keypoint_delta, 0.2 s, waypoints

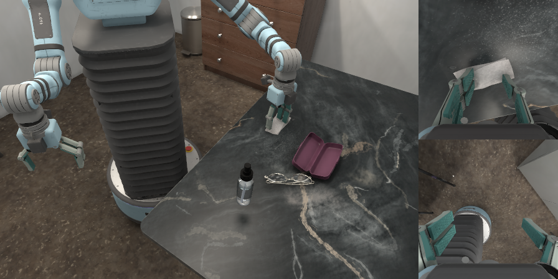R -426 640 542, 0 100 0, -99 0 -17, 120. L 223 691 780, 0 100 0, -79 0 -61, 56. Camera 1449, -1 71 71, 100 1 0

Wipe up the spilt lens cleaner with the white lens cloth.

R500500500 L492502488503500502496501496
